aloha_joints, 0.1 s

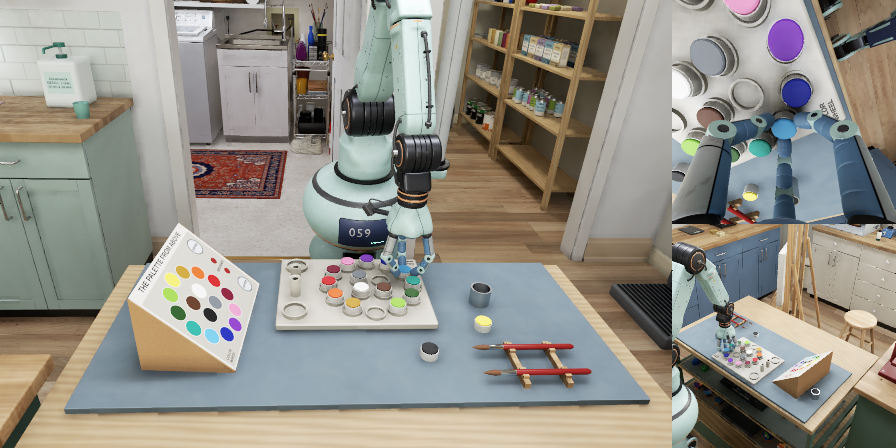R joints -7 19 128 -2 25 -111, 359 43 51, 1 0 -100, -49 87 0, 26, tips 0 -21 146, 19 10 146, -18 11 146. Torso joints 285. Base. Camera 1213 -171 591, -89 7 -45, 6 100 3
[-0.114, 0.340, 2.239, -0.038, 0.431, -1.935, 0.18, 0.000, -0.021, 0.146, 0.019, 0.010, 0.146, -0.018, 0.011, 0.146, 0.285, 0.000, 0.000, 0.000]

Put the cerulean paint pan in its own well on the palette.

[-0.114, 0.341, 2.240, -0.039, 0.429, -1.934, 0.19, 0.000, -0.023, 0.146, 0.020, 0.011, 0.146, -0.020, 0.011, 0.146, 0.285, 0.000, 0.000, 0.000]
